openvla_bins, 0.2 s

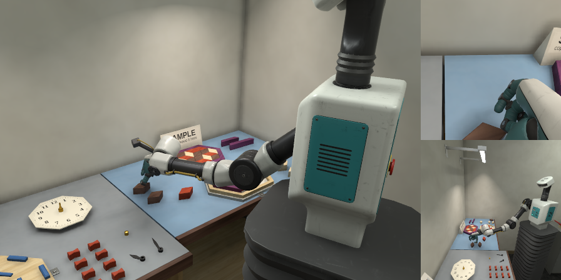R -253 148 1369, -44 85 30, -14 -39 91, 29, tips 16 16 107, 16 77 107, 6 43 74, -10 40 66, -22 39 59. Base. Camera 730, 2 -92 -39

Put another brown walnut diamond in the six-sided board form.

125 130 128 128 124 126 78 128 128 128 128 128 128 128 128 128 128 128 128 128 128 128 128 128 128
